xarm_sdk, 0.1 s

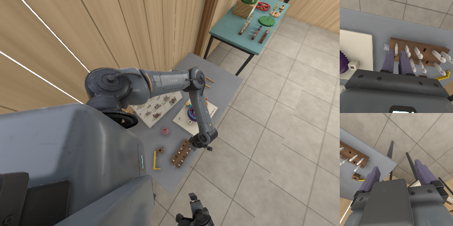R 254 -197 220, 0 0 -100, 0 -100 0, 94. L 351 119 97, 0 0 -100, -73 -68 0, 17. Base. Head 80 68. Camera 170 56 954, 6 37 -93, 98 -17 0
right.set_servo_cartesian([253.9, -196.8, 220.1, 180.0, 0.0, 0.0])
right.set_gripper_position(850)
left.set_servo_cartesian([351.3, 118.6, 96.8, 179.8, -0.1, -47.2])
left.set_gripper_position(157)
base.move(0.0, 0.0, 0.0)
head.move(80.0, 68.1)

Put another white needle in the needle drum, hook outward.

right.set_servo_cartesian([253.7, -196.7, 220.1, 180.0, 0.0, 0.0])
left.set_servo_cartesian([352.5, 118.9, 82.8, 179.8, -0.2, -47.2])
base.move(-0.1, 0.0, 0.0)
